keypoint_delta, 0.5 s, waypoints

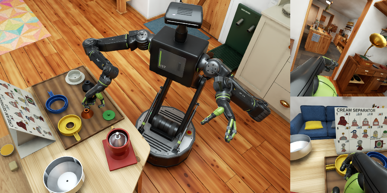R -236 1036 784, 8 84 -53, -99 0 -14, 25, tips 17 19 106, 17 74 108, 7 43 74, -10 41 66, -21 39 60. L 312 824 530, -63 41 -66, -64 20 74, 96, tips 15 12 123, 21 -106 124, 4 -106 125, -13 -107 122, -28 -104 102. Base. Camera 1965, 3 76 65, 100 -3 0

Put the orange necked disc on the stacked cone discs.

R431608590491498494499498499t500500500i500500500m500500499r500499500l500500499 L500500501500499500500499500 B500500500
